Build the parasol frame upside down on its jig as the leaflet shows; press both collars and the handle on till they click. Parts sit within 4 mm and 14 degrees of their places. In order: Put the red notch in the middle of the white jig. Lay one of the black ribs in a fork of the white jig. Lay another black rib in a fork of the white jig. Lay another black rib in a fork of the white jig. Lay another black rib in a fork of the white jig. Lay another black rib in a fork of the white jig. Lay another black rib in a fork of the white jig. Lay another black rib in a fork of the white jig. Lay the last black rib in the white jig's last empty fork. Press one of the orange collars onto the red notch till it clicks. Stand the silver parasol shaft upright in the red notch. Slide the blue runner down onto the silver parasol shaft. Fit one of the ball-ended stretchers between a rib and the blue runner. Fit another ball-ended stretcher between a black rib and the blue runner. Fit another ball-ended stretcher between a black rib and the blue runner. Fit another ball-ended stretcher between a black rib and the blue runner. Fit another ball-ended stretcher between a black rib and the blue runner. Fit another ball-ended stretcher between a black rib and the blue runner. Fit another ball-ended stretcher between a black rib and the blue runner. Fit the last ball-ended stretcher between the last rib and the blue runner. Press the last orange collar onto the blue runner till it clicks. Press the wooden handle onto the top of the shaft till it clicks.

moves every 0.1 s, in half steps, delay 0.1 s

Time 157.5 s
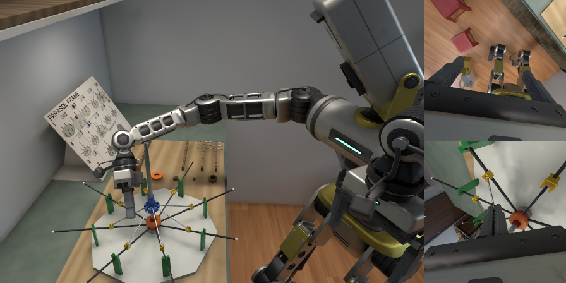C531 R446653394519574436496566575002e498601464 L563599328500600500456500590110e609565277

hold
hold
hold
R497490504
R490468517e501476510
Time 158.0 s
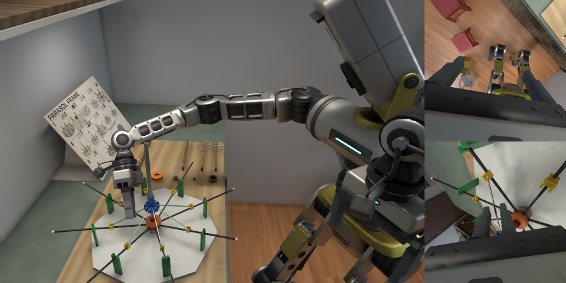C531 R446653394519574436497566575019e498601464 L563599328500600500456500590110e609565277

R487450540502500502500
R490446574506502503500
R493456602511502505500
R503470617515502504500
